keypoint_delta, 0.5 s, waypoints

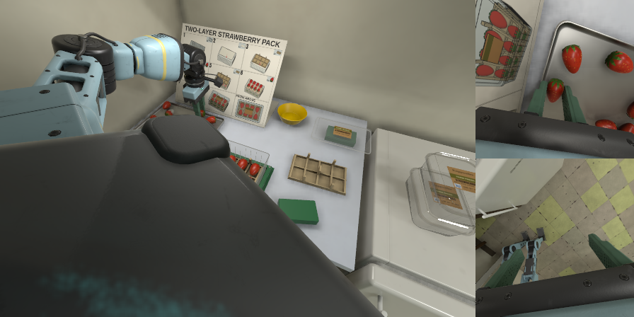R 426 326 -225, 0 100 0, 60 0 -80, 110. L -148 493 662, 0 100 0, -35 0 -94, 27. Base. Head 53 50. Camera 526, 0 76 65, 100 0 0

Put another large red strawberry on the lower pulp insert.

R500500500 L512414469510500503490500499 B500500500
